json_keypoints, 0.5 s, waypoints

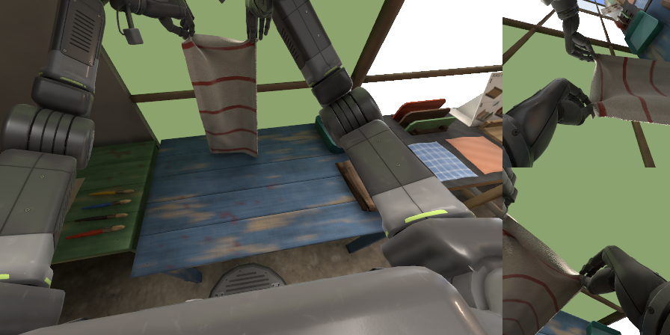R 715 -103 1305, 41 0 -91, 91 0 41, 0, tips 16 42 123, 22 55 127, 3 56 127, -13 47 122, -28 49 109. L 714 97 1323, 69 -11 -72, -15 95 -29, 0, tips 20 -47 122, 20 -62 127, 4 -49 122, -12 -50 122, -28 -53 109. Base. Head -8 52. Camera 70 -10 1479, 61 -9 -79, -14 -99 0
{"right": {"points": [664.9, -102.9, 1414.7, 705.5, -102.8, 1301.3, 723.7, -102.8, 1309.6], "thumb": [16.0, 42.4, 122.9], "index": [21.6, 55.4, 126.7], "middle": [3.1, 56.0, 126.5], "ring": [-12.6, 46.9, 121.8], "little": [-27.7, 48.8, 109.4]}, "left": {"points": [631.7, 109.9, 1409.5, 712.6, 106.6, 1320.3, 715.7, 87.7, 1326.1], "thumb": [19.7, -47.5, 121.6], "index": [19.6, -61.6, 126.7], "middle": [3.8, -49.3, 122.2], "ring": [-12.2, -49.9, 121.9], "little": [-28.0, -52.7, 109.4]}, "base": [0.0, 0.0, 0.000], "head": [-0.139, 0.908]}

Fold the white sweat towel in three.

{"right": {"points": [615.8, -102.1, 1374.1, 645.4, -102.7, 1257.4, 664.3, -102.7, 1263.9], "thumb": [21.0, 77.4, 102.5], "index": [19.0, 29.4, 114.3], "middle": [4.7, 41.9, 119.3], "ring": [-12.5, 47.3, 121.7], "little": [-27.5, 49.5, 109.4]}, "left": {"points": [584.1, 107.8, 1376.0, 653.0, 106.4, 1277.3, 656.1, 87.2, 1281.7], "thumb": [20.7, -78.0, 102.4], "index": [19.8, -34.0, 115.2], "middle": [4.5, -44.8, 120.4], "ring": [-12.2, -49.8, 121.9], "little": [-28.0, -51.7, 109.4]}, "base": [0.0, -0.2, 0.000], "head": [-0.141, 0.908]}
